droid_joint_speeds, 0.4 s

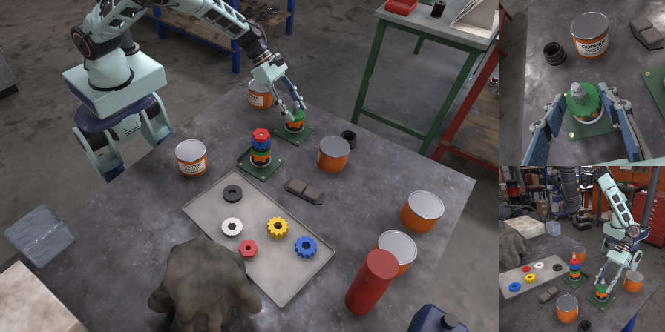R joints -6 48 51 111 -108 55 -62, 541 350 91, 68 8 -72, 11 -99 0, 56. Torso joints 435. Base. Camera 1063 -385 851, -46 46 -76, 71 70 -1

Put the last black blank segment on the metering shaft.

[0.00, -0.01, 0.01, 0.01, 0.01, 0.00, 0.00, 0.46, 0.000, 0.000, 0.000, 0.000]
